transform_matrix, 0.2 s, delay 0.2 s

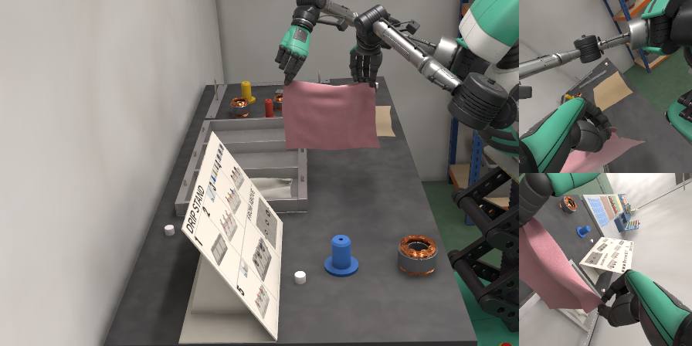R 669 -100 293, 42 -8 -90, 20 98 1, 0, tips 15 40 124, 17 55 125, 7 44 65, -10 42 58, -22 41 53. L 451 -57 271, 1 -1 -100, 20 98 -1, 0, tips 15 -46 122, 19 -58 125, 3 -58 125, -13 -52 121, -27 -54 109. Base. Camera 928 1461 845, -9 -88 -46, -99 14 -7
right matrix: -0.884 0.199 0.424 0.669 0.182 0.980 -0.080 -0.100 -0.431 0.007 -0.902 0.293; gripper: 0.000; thumb: 0.015 0.040 0.124; index: 0.017 0.055 0.125; middle: 0.007 0.044 0.065; ring: -0.010 0.042 0.058; little: -0.022 0.041 0.053
left matrix: -0.980 0.201 0.005 0.451 0.201 0.980 -0.007 -0.057 -0.007 -0.006 -1.000 0.271; gripper: 0.000; thumb: 0.015 -0.046 0.122; index: 0.019 -0.058 0.125; middle: 0.003 -0.058 0.125; ring: -0.013 -0.052 0.121; little: -0.027 -0.054 0.109
base: 0.000 0.000 0.000

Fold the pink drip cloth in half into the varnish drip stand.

right matrix: -0.885 0.198 0.422 0.640 0.182 0.980 -0.079 -0.070 -0.429 0.007 -0.903 0.291; thumb: 0.016 0.046 0.122; index: 0.017 0.050 0.123; ring: -0.010 0.043 0.057; little: -0.021 0.041 0.053
left matrix: -0.981 0.195 0.002 0.423 0.195 0.981 0.002 -0.025 -0.001 0.002 -1.000 0.269; thumb: 0.019 -0.072 0.108; index: 0.020 -0.039 0.117; middle: 0.004 -0.048 0.121; little: -0.028 -0.055 0.109
